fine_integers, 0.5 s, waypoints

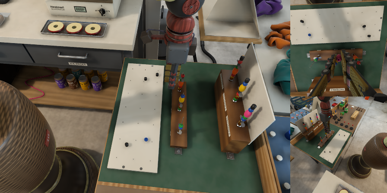R 659 30 159, 0 1 -100, 26 97 1, 16. Camera 514 -365 665, 9 57 -82, 99 -16 -1
65948,2999,15892,4116,31129,98,1571

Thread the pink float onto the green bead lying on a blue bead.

67254,-6881,16476,4124,31123,-14,1259
